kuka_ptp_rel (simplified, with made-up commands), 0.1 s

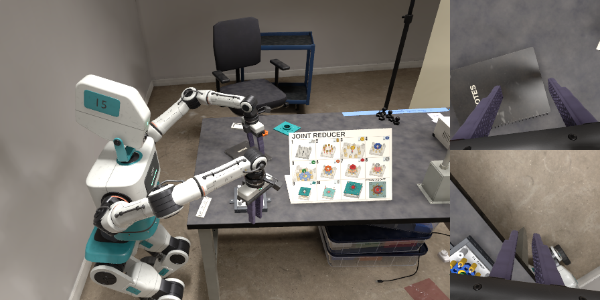R joints 128 21 -122 61 128 -94 74, 555 -195 120, 0 0 -100, -69 -73 0, 25. L joints 124 34 -119 69 111 -88 58, 584 290 81, 13 7 -99, 50 -86 0, 79. Torso joints 209. Base. Camera 522 -1004 990, -6 82 -57, 100 3 -6

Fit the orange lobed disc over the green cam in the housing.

R: PTP_REL {A1 -0.02, A2 -0.05, A3 0.00, A4 -0.11, A5 0.01, A6 -0.05, A7 -0.04}
L: PTP_REL {A1 0.08, A2 2.19, A3 -0.85, A4 -1.71, A5 -0.83, A6 0.83, A7 -4.88}
